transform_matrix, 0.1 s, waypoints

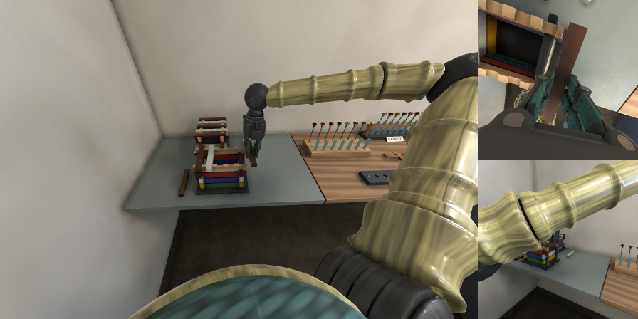R 586 -324 200, 2 3 -100, -36 -93 -3, 24. Base. Head -26 41. Camera 125 -39 624, 68 -33 -66, -44 -90 0
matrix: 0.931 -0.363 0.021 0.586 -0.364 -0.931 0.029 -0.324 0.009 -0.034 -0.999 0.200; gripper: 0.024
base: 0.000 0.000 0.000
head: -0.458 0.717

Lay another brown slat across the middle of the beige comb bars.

matrix: 0.936 -0.352 0.023 0.623 -0.352 -0.935 0.038 -0.260 0.008 -0.044 -0.999 0.214; gripper: 0.016
head: -0.453 0.716
